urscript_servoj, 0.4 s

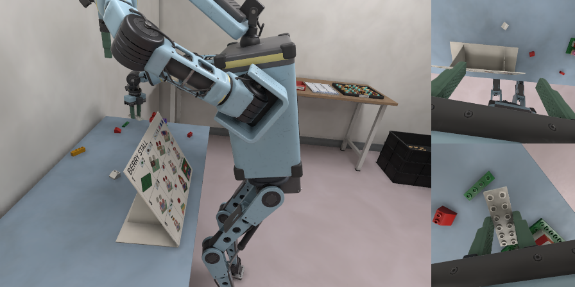R joints 99 20 -112 37 -74 70 40, 642 -291 64, 1 1 -100, -41 -91 -1, 31. L joints 135 31 -82 82 113 -115 59, 466 178 501, 0 0 -100, 2 -100 0, 110. Torso joints 480. Base. Camera 10 1014 681, 12 -87 -47, -98 -18 9
servoj([1.7259, 0.3537, -1.9490, 0.6498, -1.2966, 1.2155, 0.6913]) # right
rq_move(184) # right
servoj([2.3526, 0.5368, -1.4321, 1.4252, 1.9749, -2.0073, 1.0292]) # left
rq_move(0) # left
set_torso([0.480])
set_base([0.000, 0.000, 0.0000])

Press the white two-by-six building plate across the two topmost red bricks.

servoj([1.7293, 0.3536, -1.9522, 0.6592, -1.3000, 1.2161, 0.7012]) # right
rq_move(254) # right
servoj([2.3522, 0.5459, -1.4305, 1.4330, 1.9752, -2.0055, 1.0288]) # left
set_base([0.004, -0.018, -0.0747])
